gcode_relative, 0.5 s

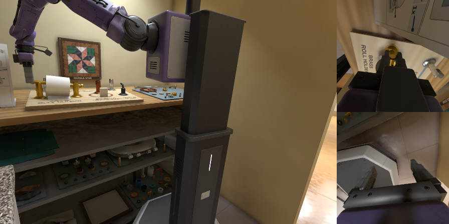R 199 -242 420, 0 0 -100, 0 -100 0, 94. L 438 622 960, 0 0 -100, 100 8 0, 22. Base. Camera -612 475 1082, 83 -49 -27, -49 -87 7

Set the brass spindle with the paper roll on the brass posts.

T2 G91 G1 X-0.3 Y-0.2 Z-12.9 A0.0 B0.0 C0.0 S0.0
